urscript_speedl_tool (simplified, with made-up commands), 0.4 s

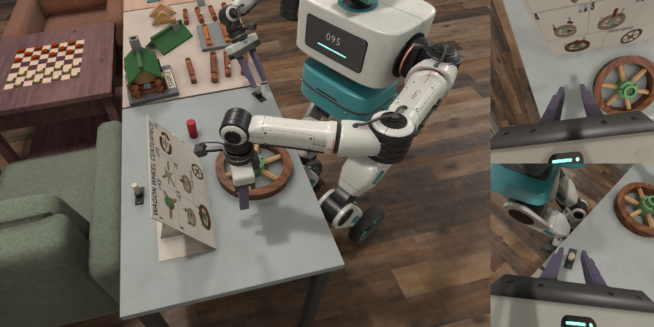R 11 836 1106, 38 84 -39, -71 0 -70, 44. L -44 767 523, -1 100 -1, -19 0 98, 39. Base. Camera 910, -4 77 64, 100 5 0

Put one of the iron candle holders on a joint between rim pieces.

right: speedl(in_tool([-0.039, -0.001, 0.062, 0.00, 0.00, 0.00]), a=5)
right: rq_move(168)
left: speedl(in_tool([0.000, 0.000, 0.000, 0.00, 0.00, 0.00]), a=5)
left: rq_move(177)
set_base([0.000, 0.000, 0.000])
